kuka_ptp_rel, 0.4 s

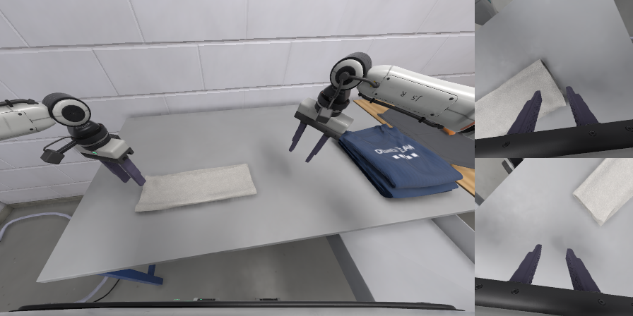R joints 88 44 -85 92 -90 89 -90, 516 -213 945, 5 9 -99, 68 73 10, 53. L joints 101 64 -112 100 97 -77 18, 449 347 885, -2 -7 -100, 26 96 -7, 53. Torso joints 359. Base. Head 0 48. Camera 149 0 1327, 67 0 -74, 0 -100 0

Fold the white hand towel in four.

R: PTP_REL {A1 -0.76, A2 7.45, A3 1.50, A4 2.28, A5 1.40, A6 -0.33, A7 -16.31}
R: GRIP(55.6)
L: PTP_REL {A1 0.02, A2 2.38, A3 0.27, A4 3.03, A5 -1.32, A6 0.48, A7 11.57}
L: GRIP(56.1)
